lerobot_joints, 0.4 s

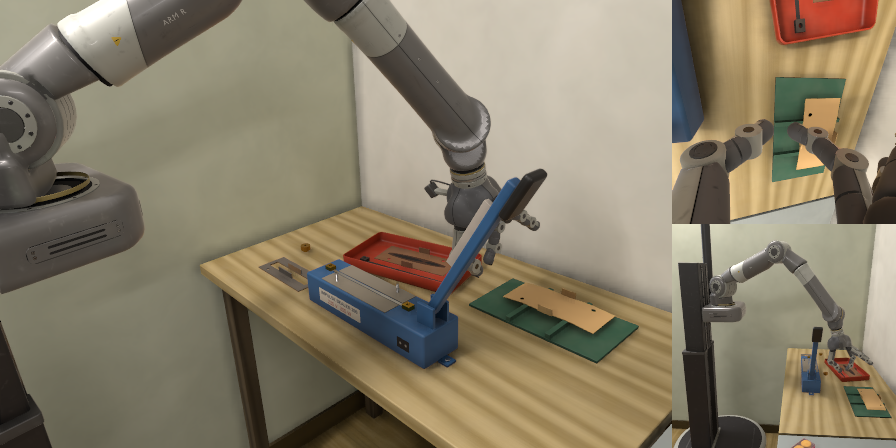R joints 28 57 2 83 1 31 -39, 694 -293 127, 26 -2 -97, 96 -7 26, 15, tips 0 -24 175, 30 122 159, 0 14 177, -30 123 159. Torso joints 885. Base. Camera -112 -789 593, 61 69 -38, 72 -68 -8
{"j1.pos": 28.1, "j2.pos": 57.0, "j3.pos": 1.7, "j4.pos": 82.7, "j5.pos": 1.5, "j6.pos": 30.9, "j7.pos": -38.8, "grip.pos": 10, "thumb_x.pos": 0.0, "thumb_y.pos": -23.8, "thumb_z.pos": 175.4, "index_x.pos": 30.3, "index_y.pos": 122.2, "index_z.pos": 158.9, "middle_x.pos": 0.0, "middle_y.pos": 14.1, "middle_z.pos": 176.9, "ring_x.pos": -30.3, "ring_y.pos": 122.7, "ring_z.pos": 158.6, "t1.pos": 884.9, "forward.pos": 0.0, "left.pos": 0.0, "turn_left.pos": 0.0}

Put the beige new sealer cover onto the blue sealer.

{"j1.pos": 29.5, "j2.pos": 63.7, "j3.pos": 1.4, "j4.pos": 71.7, "j5.pos": -0.2, "j6.pos": 36.2, "j7.pos": -41.0, "grip.pos": 8, "thumb_x.pos": 0.0, "thumb_y.pos": -21.2, "thumb_z.pos": 175.5, "index_x.pos": 30.3, "index_y.pos": 124.4, "index_z.pos": 157.3, "middle_x.pos": 0.0, "middle_y.pos": 15.8, "middle_z.pos": 177.3, "ring_x.pos": -30.3, "ring_y.pos": 124.2, "ring_z.pos": 157.2, "t1.pos": 884.9, "forward.pos": 0.0, "left.pos": 0.0, "turn_left.pos": 0.0}
